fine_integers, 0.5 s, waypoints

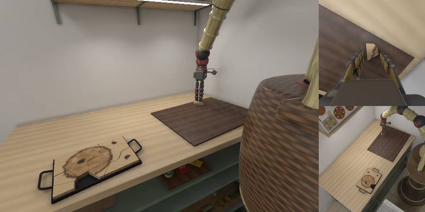R 740 -60 61, -1 0 -100, 71 -70 -1, 56. Base. Camera -141 433 385, 91 -21 -36, -25 -97 -5
73986,-6036,6064,-28909,-12131,45,5610,0,0,0

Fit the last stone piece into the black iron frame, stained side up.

74101,-6242,4274,-28970,-12138,-29,5611,5,-1,-3
